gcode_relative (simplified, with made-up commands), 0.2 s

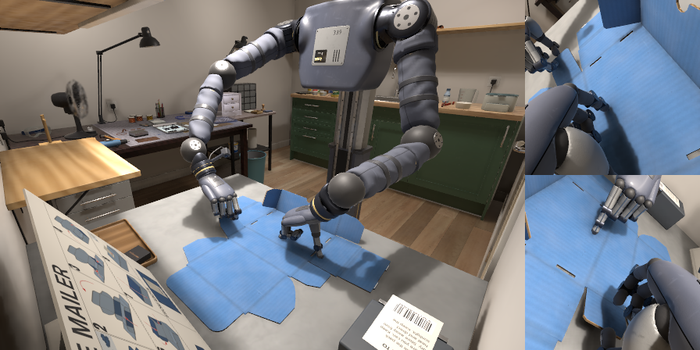R 554 -8 30, 0 10 -100, -4 99 10, 16, tips 17 24 107, 17 67 108, 6 43 74, -10 40 66, -22 39 60. L 475 195 12, 2 -1 -100, -11 99 -1, 72, tips 15 14 122, 15 -104 124, 6 -43 74, -10 -40 66, -21 -39 60. Base. Camera 931 529 440, -64 -66 -39, -72 69 0

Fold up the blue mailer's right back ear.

T1 G91 G1 X1.4 Y-16.5 Z-13.8 A0.9 B-0.1 C-0.1 S8.6
T2 G91 G1 X0.0 Y0.0 Z0.0 A0.0 B0.0 C0.0 S56.9
M100 (base) 0.0 0.0 0.1
